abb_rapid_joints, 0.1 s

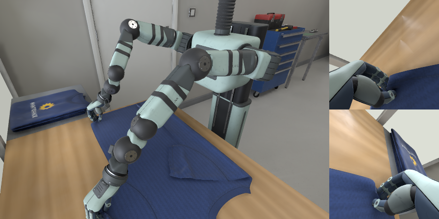R joints 111 15 35 88 55 14 20, 586 -238 14, 1 -1 -100, 78 -62 2, 10, tips 12 26 104, 17 51 106, 4 48 105, -11 47 102. L joints 104 -8 -16 57 -6 -9 22, 704 220 14, 3 0 -100, -98 -17 -3, 11, tips 12 -25 104, 18 -51 105, 3 -47 105, -10 -47 102. Torso joints 684. Base. Camera 712 550 517, -47 -71 -52, -83 55 0
T_ROB_R: MoveAbsJ [111.2,15.0,35.0,87.8,54.6,13.6,19.8], vmax, fine, tool0;
T_ROB_R: g_MoveTo 10.4;
T_ROB_R: Set_thumb [12.4,26.3,104.5];
T_ROB_R: Set_index [17.4,50.8,105.9];
T_ROB_R: Set_middle [3.5,47.7,105.4];
T_ROB_R: Set_ring [-10.8,47.1,102.3];
T_ROB_L: MoveAbsJ [104.1,-7.7,-16.5,57.5,-5.9,-9.5,22.4], vmax, fine, tool0;
T_ROB_L: g_MoveTo 11.3;
T_ROB_L: Set_thumb [12.2,-24.9,104.0];
T_ROB_L: Set_index [17.8,-50.8,105.2];
T_ROB_L: Set_middle [3.2,-46.9,105.3];
T_ROB_L: Set_ring [-10.5,-47.5,102.1];
Set_torso [683.9];
Set_base [0.0,0.0,0.0];

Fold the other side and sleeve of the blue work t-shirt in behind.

T_ROB_R: MoveAbsJ [110.9,15.0,34.9,87.8,54.5,13.7,19.8], vmax, fine, tool0;
T_ROB_R: g_MoveTo 0.6;
T_ROB_R: Set_thumb [12.4,31.3,104.5];
T_ROB_R: Set_index [17.4,43.9,104.9];
T_ROB_R: Set_middle [3.5,42.7,105.4];
T_ROB_R: Set_ring [-10.8,42.1,102.3];
T_ROB_L: MoveAbsJ [104.1,-7.8,-16.5,57.8,-5.9,-9.3,22.4], vmax, fine, tool0;
T_ROB_L: g_MoveTo 4.6;
T_ROB_L: Set_thumb [12.1,-27.1,104.0];
T_ROB_L: Set_index [17.8,-46.8,105.2];
T_ROB_L: Set_middle [3.2,-42.6,104.5];
T_ROB_L: Set_ring [-10.5,-42.5,102.1];
Set_base [-0.2,0.1,0.0];
